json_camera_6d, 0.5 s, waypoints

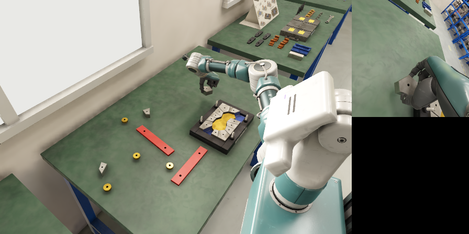R 162 -148 1280, -2 72 69, 82 -38 42, 25, tips 15 19 124, 16 74 125, 7 45 63, -10 41 56, -22 42 51. Base. Camera 1696, 2 -72 -69
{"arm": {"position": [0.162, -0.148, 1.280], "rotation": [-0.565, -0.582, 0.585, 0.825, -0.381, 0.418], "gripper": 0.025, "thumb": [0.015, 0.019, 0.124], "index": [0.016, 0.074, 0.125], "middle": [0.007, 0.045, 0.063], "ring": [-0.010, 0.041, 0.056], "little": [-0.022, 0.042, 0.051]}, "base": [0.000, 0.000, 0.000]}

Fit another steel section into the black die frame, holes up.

{"arm": {"position": [0.238, -0.122, 1.202], "rotation": [-0.736, -0.506, 0.449, 0.675, -0.506, 0.537], "gripper": 0.010, "thumb": [0.017, 0.043, 0.118], "index": [0.018, 0.051, 0.119], "middle": [0.007, 0.045, 0.063], "ring": [-0.011, 0.043, 0.056], "little": [-0.021, 0.041, 0.051]}, "base": [0.000, 0.000, 0.000]}
